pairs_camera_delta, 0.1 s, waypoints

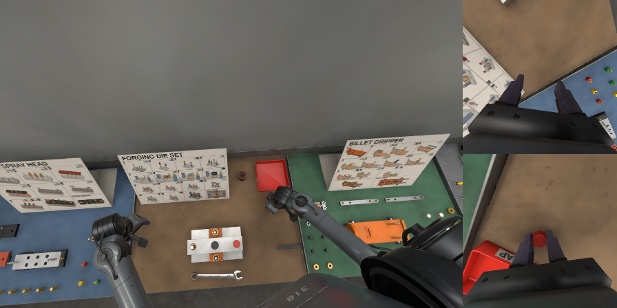R 194 240 958, 0 37 93, -66 70 -28, 28. L -360 294 796, 0 36 93, -65 70 -27, 63. Base. Head -29 69. Camera 995, 0 -36 -93

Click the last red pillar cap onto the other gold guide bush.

R: position x=+0 y=+0 z=+0 rotation rx=+0.2 ry=-0.2 rz=-0.4 grip=-28 | L: rotation rx=+0.0 ry=+0.0 rz=-0.1 grip=-1 | base forward=+0 left=+0 turn_left=+0.0 | head pan=-0.7 tilt=-0.1
